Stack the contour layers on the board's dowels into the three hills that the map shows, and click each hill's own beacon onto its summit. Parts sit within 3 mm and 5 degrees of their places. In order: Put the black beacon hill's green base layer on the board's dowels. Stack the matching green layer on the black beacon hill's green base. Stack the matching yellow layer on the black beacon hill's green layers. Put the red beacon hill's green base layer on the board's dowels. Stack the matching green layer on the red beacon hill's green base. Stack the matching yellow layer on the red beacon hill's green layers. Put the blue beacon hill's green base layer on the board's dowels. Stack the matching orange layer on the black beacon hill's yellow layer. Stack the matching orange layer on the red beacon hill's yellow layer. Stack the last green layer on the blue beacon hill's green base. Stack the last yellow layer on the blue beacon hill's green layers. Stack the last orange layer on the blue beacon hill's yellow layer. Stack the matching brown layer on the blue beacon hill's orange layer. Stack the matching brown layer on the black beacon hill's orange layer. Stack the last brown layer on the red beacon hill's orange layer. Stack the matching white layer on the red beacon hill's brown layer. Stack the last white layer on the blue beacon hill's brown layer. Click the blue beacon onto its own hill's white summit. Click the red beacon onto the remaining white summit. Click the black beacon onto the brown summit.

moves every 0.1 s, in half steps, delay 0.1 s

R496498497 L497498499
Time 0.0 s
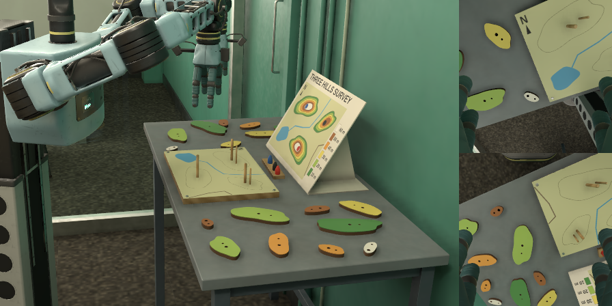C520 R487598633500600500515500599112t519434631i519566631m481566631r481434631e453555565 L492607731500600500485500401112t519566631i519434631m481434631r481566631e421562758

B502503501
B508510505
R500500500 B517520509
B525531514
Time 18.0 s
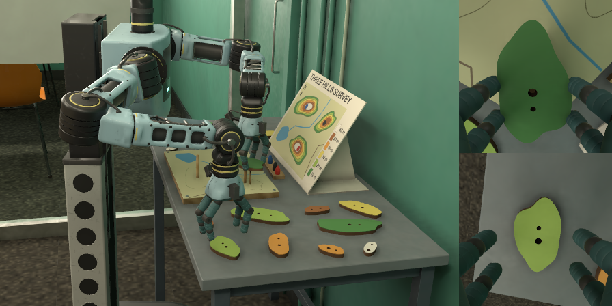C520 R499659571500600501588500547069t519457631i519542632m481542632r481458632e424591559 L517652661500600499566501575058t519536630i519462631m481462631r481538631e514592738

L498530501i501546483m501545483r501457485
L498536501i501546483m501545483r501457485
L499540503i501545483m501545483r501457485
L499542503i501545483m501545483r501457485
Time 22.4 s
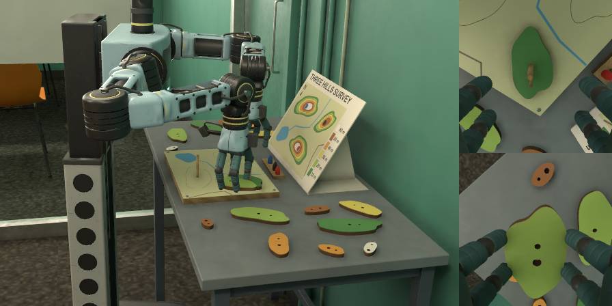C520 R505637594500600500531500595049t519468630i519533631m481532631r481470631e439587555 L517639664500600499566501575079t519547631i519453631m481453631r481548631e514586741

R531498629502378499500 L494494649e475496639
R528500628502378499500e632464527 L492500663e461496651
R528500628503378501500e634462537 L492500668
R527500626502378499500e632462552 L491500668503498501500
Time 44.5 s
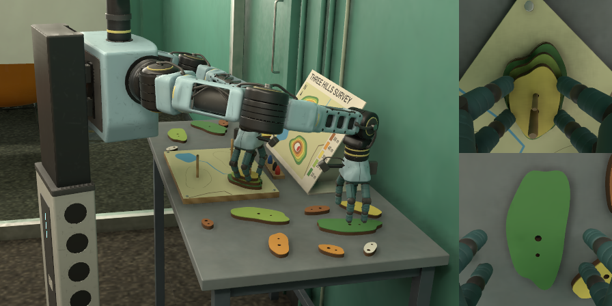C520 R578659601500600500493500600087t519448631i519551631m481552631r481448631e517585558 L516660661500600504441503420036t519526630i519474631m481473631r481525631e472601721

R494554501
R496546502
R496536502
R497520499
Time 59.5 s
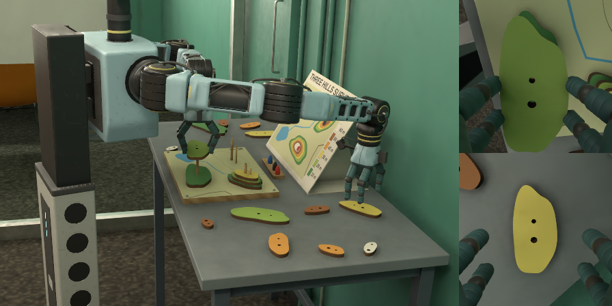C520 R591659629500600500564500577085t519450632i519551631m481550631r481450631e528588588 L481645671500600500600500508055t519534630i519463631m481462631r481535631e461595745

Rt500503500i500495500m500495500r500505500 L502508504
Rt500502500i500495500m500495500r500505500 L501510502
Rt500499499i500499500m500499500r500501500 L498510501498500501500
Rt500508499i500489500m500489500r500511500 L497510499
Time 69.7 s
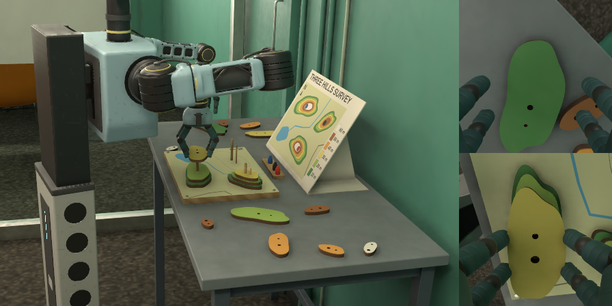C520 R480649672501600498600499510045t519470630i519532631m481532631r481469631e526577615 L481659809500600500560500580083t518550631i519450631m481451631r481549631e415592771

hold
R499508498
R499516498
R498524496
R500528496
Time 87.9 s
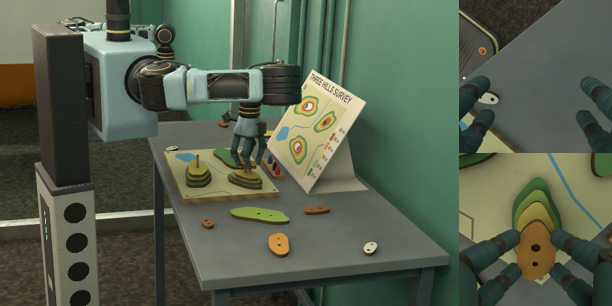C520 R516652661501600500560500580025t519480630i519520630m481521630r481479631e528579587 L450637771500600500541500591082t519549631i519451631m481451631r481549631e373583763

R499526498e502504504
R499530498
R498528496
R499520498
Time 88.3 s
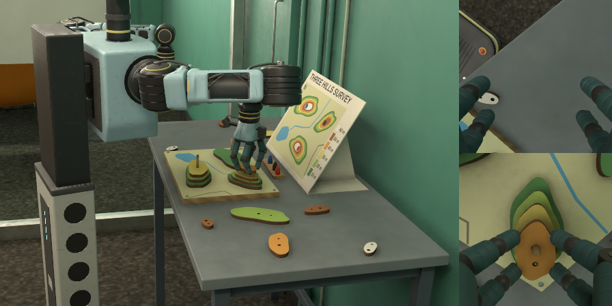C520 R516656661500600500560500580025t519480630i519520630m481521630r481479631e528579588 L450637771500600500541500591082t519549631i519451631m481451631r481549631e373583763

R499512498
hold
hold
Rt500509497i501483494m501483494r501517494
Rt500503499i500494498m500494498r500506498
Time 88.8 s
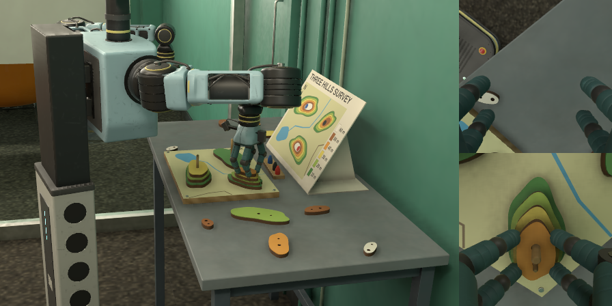C520 R516658661501600500560500580025t519479630i519521630m481521630r481478631e528581589 L450637771500600500541500591082t519549631i519451631m481451631r481549631e373583763

R499500498t500499500i500501500m500501500r500499500
R498498496501500502500t500497500i500503500m500503500r500497500
R498488496t500495500i500505500m500505500r500496500
R499474498t500493500i500508500m500507500r500493500
R501446497m500506500
R501424497i500504500r500496500
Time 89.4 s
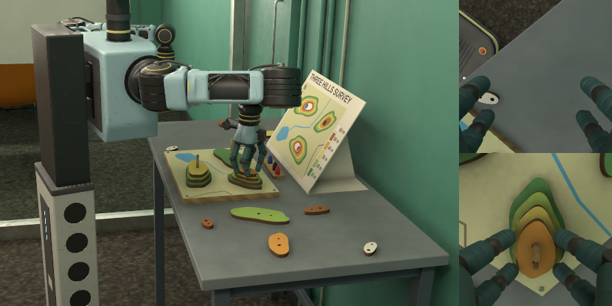C520 R516656661500600500560500580036t519474630i519526631m481526631r481474631e528580588 L450637771500600500541500591082t519549631i519451631m481451631r481549631e373583763

R498426496
R499444498
R499468498
hold
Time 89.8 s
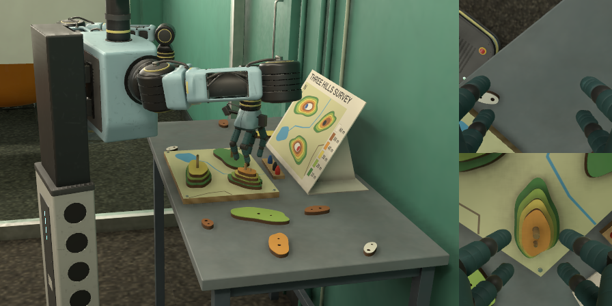C520 R516645661500600501560500580043t519471630i519529631m481530631r481470631e528576586 L450637771500600500541500591082t519549631i519451631m481451631r481549631e373583763

hold
hold
hold
B500503497
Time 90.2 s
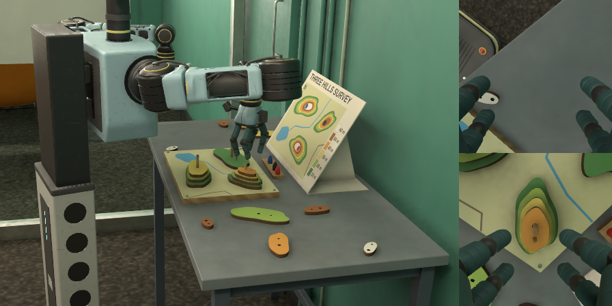C520 R516643661500600500560500580043t519471630i519529631m481530631r481470631e528575586 L450637771500600500541500591082t519549631i519451631m481451631r481549631e373583763

Rt500500501 B499512488
B499525474
B499538461
B499548451
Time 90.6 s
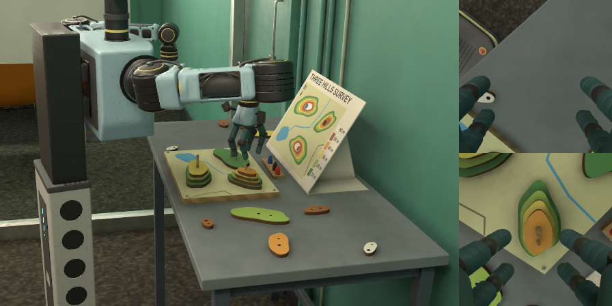C520 R514644661500600501564500577043t519470631i519529631m481530631r481470631e523575586 L453636774500600501546499589082t519549631i519451631m481451631r481549631e375583769

L497502506498500501500 B498554444
L498500501 B499557440
B499557440
B499553445
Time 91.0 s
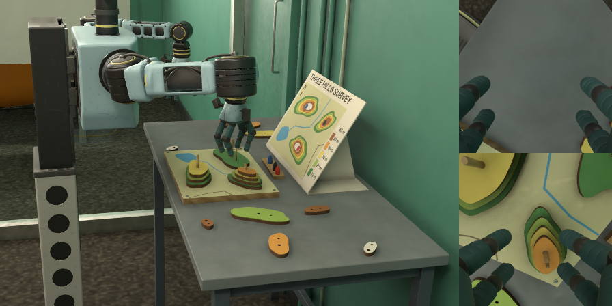C520 R505643667500600500576500565043t519471631i519529631m481530631r481470631e503575590 L464637788500600500560500580082t519549631i519451631m481451631r481549631e386583793

B499546453
B499536463
B499524475
hold
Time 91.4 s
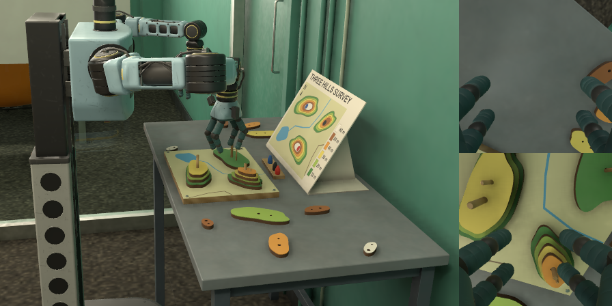C520 R500643672500600500583500555043t519471631i519529631m481530631r481470631e486576596 L474637797500600500569501572082t519549631i519451631m481451631r481549631e399583814

hold
R499500494500500500500
hold
hold
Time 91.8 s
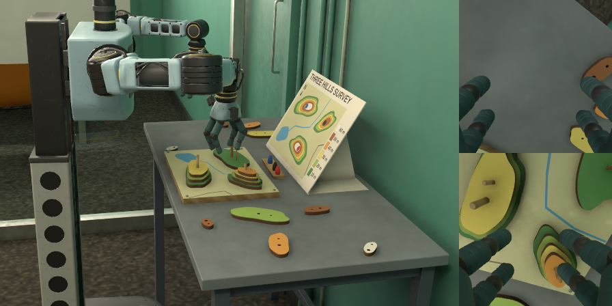C520 R499644670500600500584500554043t519471631i519529631m481530631r481470631e484576597 L475636796500600500570500571082t519549631i519451631m481451631r481549631e401583816

hold
hold
hold
hold
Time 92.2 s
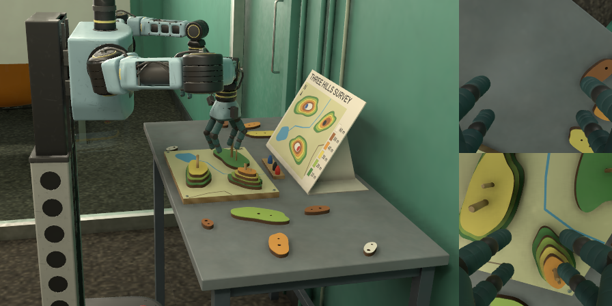C520 R499644672500600500584500554043t519471631i519529631m481530631r481470631e485575597 L475637797500600500570500571082t519549631i519451631m481451631r481549631e401583816

R502502490500498500500t500488500i500512501m500512501r500488501 L504502500500494500500t500488500i500512500m500511500r500489500
R506504481500494500500t500482500i500518501m500518501r500482501 L515508503500486500500
R519512451500484500500m500516500r500484500 L544518510500462500500t500495500m500511500r500489500
R533522418500472500500 L574530515502438499500t500497500m500504500r500496500
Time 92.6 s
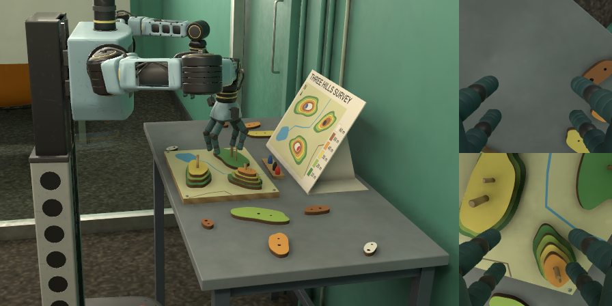C520 R500644670500600500583500556068t519457632i519541632m481541632r481459632e484576597 L476638798499600500567501574063t519539631i519460631m481459632r481541631e402583816

R547530384500462500500 L605540523502412499500t500498500
R556534363500454500500 L625548526502394499500t500492499i500509499m500508499r500492499
R561536351500450500500e432518425 L637550531501384497500t500497500i500506500m500505499r500494499
R563538346499448498500 L640552532501380497500t500501500i500499500m500500499r500499500
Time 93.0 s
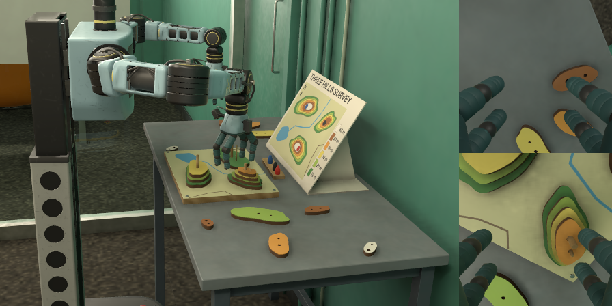C520 R508649652499600501569500572078t519453631i519547632m481547631r481453631e477579586 L493644802499600499525501597052t519534630i519466631m481465631r481535631e416586817

R563538346499448498500 L640552532503382496500i500496500m500497500r500503500
R560538350499450498500 L635554532504386498500
R552536365499456498500 L614550527504402498500
R543532386497462499500 L590546520504422498500
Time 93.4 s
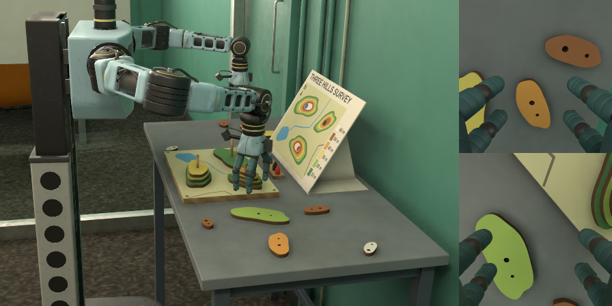C520 R518655628499600501546499589078t519453631i519547632m481547631r481453631e466582576 L515653807498600499461500592057t519536631i519464631m481464631r481536631e437590812

R529522423497474499500 L557534513503450496500
R517514455 L529520507503472496500
R506506481499494498500
hold
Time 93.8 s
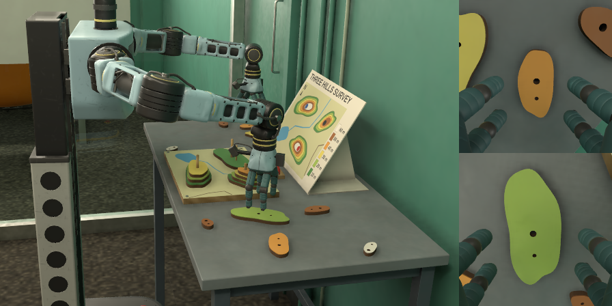C520 R523659615499600501532500595078t519453631i519547632m481547631r481453631e462584573 L525659809499600499436500577057t519537631i519463631m481463631r481537631e449594805

L498500501
hold
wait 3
R498498501 L496500502
hold
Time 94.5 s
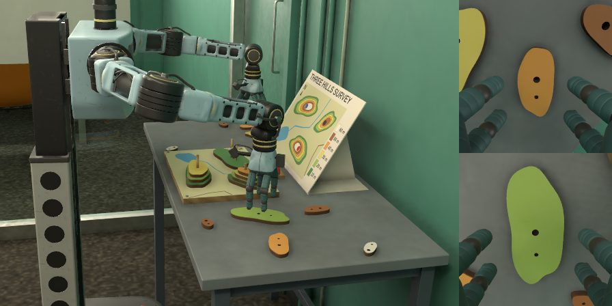C520 R523659615500600500532500595078t519453631i519547632m481547631r481453631e462584573 L525659809500600500436500577057t519537631i519463631m481463631r481537631e449594805

R498498501
R498498501
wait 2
L500514500
L500530500
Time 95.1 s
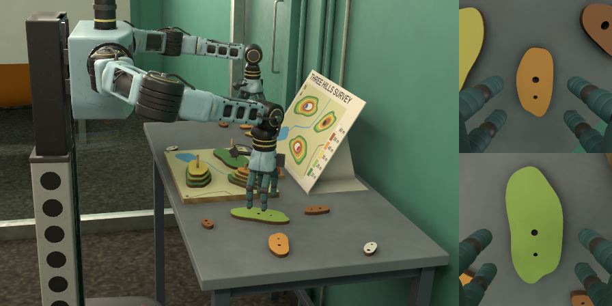C520 R523659615500600500532500595078t519453631i519547632m481547631r481453631e462584573 L525659810500600500436500577057t519537631i519463631m481463631r481537631e449594805

L500546500
L499552498
L497546499
L497536499
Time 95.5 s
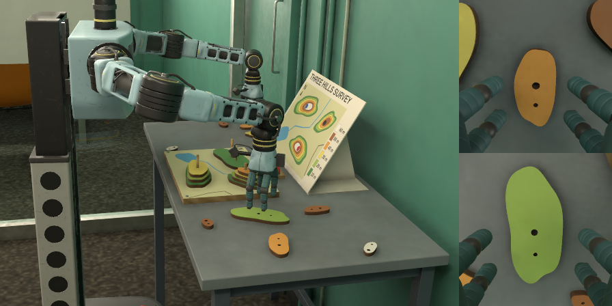C520 R523659615500600500532500595078t519453631i519547632m481547631r481453631e462584573 L525665810499600500436500577057t519537631i519463631m481463631r481537631e450597804

L497520499
hold
hold
hold
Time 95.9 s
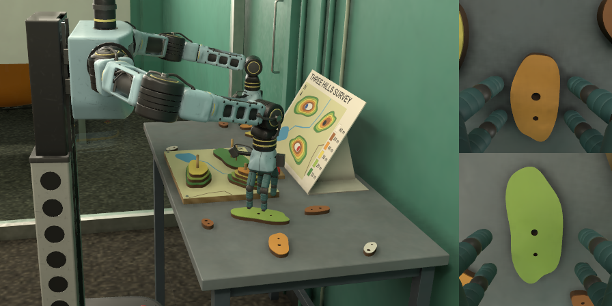C520 R523659615500600500532500595078t519453631i519547632m481547631r481453631e462584573 L525670810500600500436500577057t519537631i519463631m481464631r481537631e451599803

Lt500494500i500506500m500506500r500494500
Lt500488500i500512500m500512500r500488500
Lt500488500i500512500
Lt500488500i500512500m500512500r500488500
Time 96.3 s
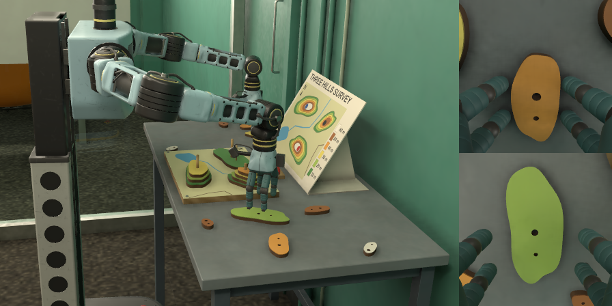C520 R523659615500600500532500595078t519453631i519547632m481547631r481453631e462584573 L525670810500600500436500577043t519529631i519470631m481469631r481531631e451599803

Lt500499500i500501500m500505500r500495500
Lt500490497i500518495m500516495r500485496
Lt500479492i500533486m500532487r500470488
Lt500472487i500543478m500542478r500460479
Lt500472488m500540479
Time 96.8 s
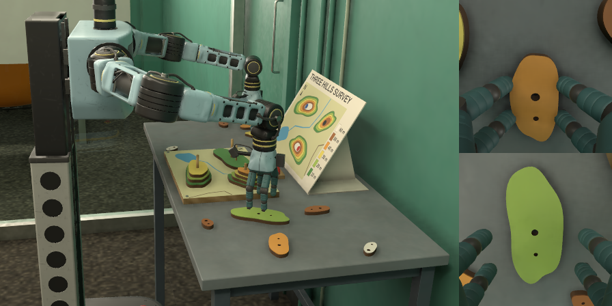C520 R523659615500600500532500595078t519453631i519547632m481547631r481453631e462584573 L525670810500600500436500577037t519525630i519473631m481474631r481526631e451599803

Lt500473489r500461480
Lt499474489i500541479
L498490501
L497476499e498484505
Re506498503 L496442493
